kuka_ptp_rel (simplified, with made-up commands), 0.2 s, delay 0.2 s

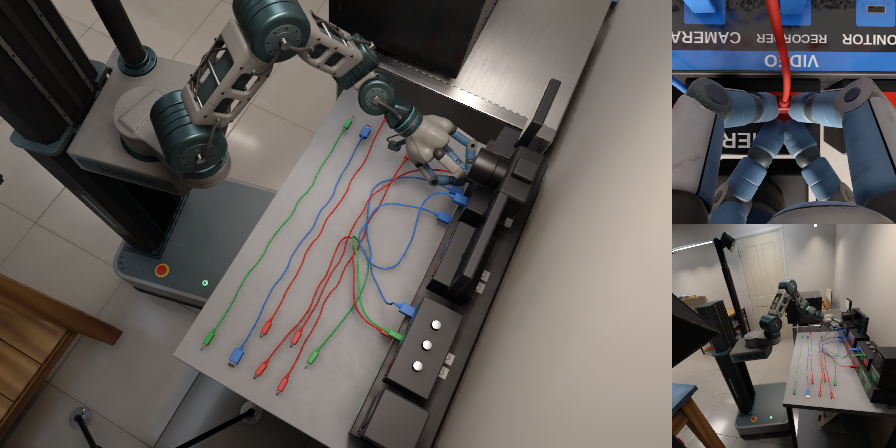R joints 25 -65 36 113 43 -11 -3, 732 79 127, 84 -16 -51, 49 63 61, 7, tips 0 -17 156, 17 0 155, 0 9 152, -9 0 152. Torso joints 564. Base. Camera 588 -470 1035, -9 37 -93, 96 27 2

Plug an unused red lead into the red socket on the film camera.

PTP_REL {A1 0.06, A2 0.66, A3 1.27, A4 -1.07, A5 0.25, A6 -1.50, A7 0.25}
GRIP(0.0)
SET_thumb({thumb_x 0.0, thumb_y 5.5, thumb_z -5.0})
SET_index({index_x -6.9, index_y 0.0, index_z -9.3})
SET_middle({middle_x 0.0, middle_y -7.0, middle_z -8.4})
SET_ring({ring_x 7.5, ring_y 0.0, ring_z -8.9})
